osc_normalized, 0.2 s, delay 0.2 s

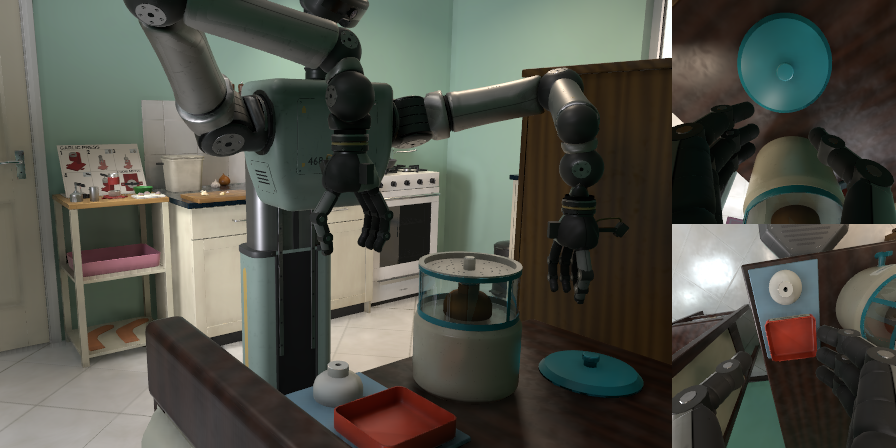R 408 -146 1052, 0 0 -100, 0 100 0, 64, tips 0 -42 145, 23 40 146, 0 40 146, -23 40 146. L 512 301 930, 1 1 -100, 83 -56 0, 49, tips 0 34 145, 23 -37 146, 0 -32 146, -23 -37 146. Base. Camera 1180 -646 1252, -84 51 -18, 52 85 0

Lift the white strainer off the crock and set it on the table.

[0.000, 0.000, 0.000, 0.000, 0.000, 0.000, -0.03, 0.000, 0.000, 0.000, 0.000, 0.000, 0.000, 0.000, 0.000, 0.000, 0.000, 0.000, 0.000, -0.072, -0.154, 0.241, 0.000, 0.000, 0.000, 0.22, 0.000, 0.000, 0.000, 0.000, 0.000, 0.000, 0.000, 0.000, 0.000, 0.000, 0.000, 0.000, 0.000, 0.000, 0.000]
